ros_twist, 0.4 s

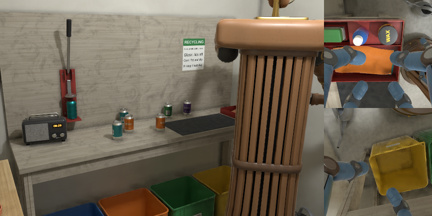R 505 -98 -4, 0 0 -100, 34 94 0, 50, tips 0 -35 179, 146 0 158, 0 35 179, -146 0 157. L 793 -45 266, -1 0 -100, -9 -100 0, 59, tips 0 40 179, 40 0 179, 0 -39 179, -40 0 179. Base. Camera -1825 314 739, 95 16 -26, 16 -99 1

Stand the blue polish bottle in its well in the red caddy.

finished: true
